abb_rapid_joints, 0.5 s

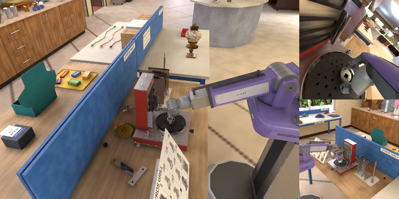R joints -10 70 74 -37 -80 110, 578 -15 118, 0 0 -100, 0 -100 0, 44, tips 16 16 122, 23 76 123, 6 75 123, -7 29 64, -17 31 56. Torso joints 707. Base. Camera 480 1007 1021, 19 -79 -59, -97 -23 -1
MoveAbsJ [-10.4,70.2,73.6,-36.7,-80.1,110.1], vmax, fine, tool0;
g_MoveTo 44.4;
Set_thumb [15.6,16.2,122.1];
Set_index [22.9,75.9,123.0];
Set_middle [6.2,75.4,123.0];
Set_ring [-7.5,28.7,63.6];
Set_little [-16.9,31.2,56.3];
Set_torso [706.8];
Set_base [0.0,0.0,0.0];

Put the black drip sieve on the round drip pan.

MoveAbsJ [-10.5,69.0,77.7,-36.8,-79.2,110.8], vmax, fine, tool0;
g_MoveTo 31.3;
Set_thumb [15.6,15.1,122.0];
Set_index [22.9,76.9,123.0];
Set_middle [6.1,76.3,122.9];
Set_ring [-7.8,28.4,63.0];
Set_little [-17.9,31.2,56.3];
Set_base [0.0,0.1,0.0];
